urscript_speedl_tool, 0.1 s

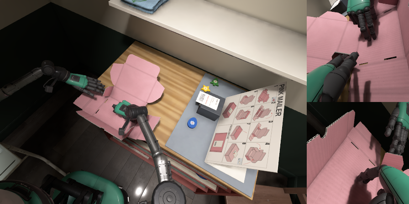R -114 775 356, 6 99 15, -85 -3 52, 96, tips 15 -12 122, 23 101 125, 6 106 125, -10 40 66, -21 39 60. L -332 750 476, 5 100 1, -100 5 -2, 30, tips 56 -104 75, 27 -143 97, 5 -154 101, -18 -145 97, -40 -123 85. Base. Camera 1640, 5 87 50, 100 -6 0

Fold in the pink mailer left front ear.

speedl(in_tool([0.000, 0.000, 0.000, 0.00, 0.00, 0.00]), a=5) # right
rq_move(27) # right
set_thumb([0.000, 0.000, 0.000]) # right
set_index([0.000, 0.000, 0.000]) # right
set_middle([0.000, 0.000, 0.000]) # right
set_ring([0.000, 0.000, 0.000]) # right
set_little([0.000, 0.000, 0.000]) # right
speedl(in_tool([0.000, 0.000, 0.000, 0.00, 0.00, 0.00]), a=5) # left
rq_move(175) # left
set_thumb([0.000, 0.000, 0.000]) # left
set_index([0.000, 0.000, 0.000]) # left
set_middle([0.000, 0.000, 0.000]) # left
set_ring([0.000, 0.000, 0.000]) # left
set_little([0.000, 0.000, 0.000]) # left
set_base([0.000, 0.000, 0.00])
